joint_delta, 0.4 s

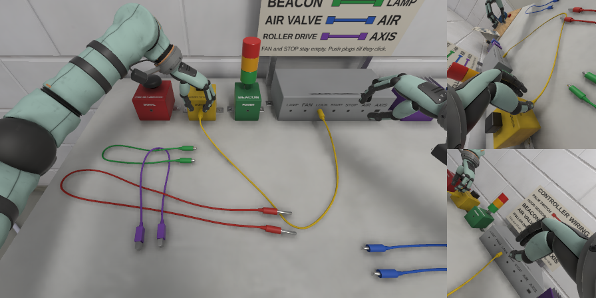R joints 22 82 7 126 73 -46 42, 544 -291 153, 52 22 -83, 76 32 56, 21, tips 13 23 105, 18 56 105, 3 56 105. L joints 90 35 -43 57 128 -100 -22, 640 63 79, 2 0 -100, -1 100 0, 21, tips 13 -23 105, 18 -56 105, 4 -56 105. Torso joints 152. Base. Head 0 34. Camera 211 -2 409, 66 0 -75, 0 -100 0

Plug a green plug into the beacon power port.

R817387212558427166815501t500500500i500500500m500500500 L378682574778489621640501t500501500i501499500m500500499 B500500500 E500499
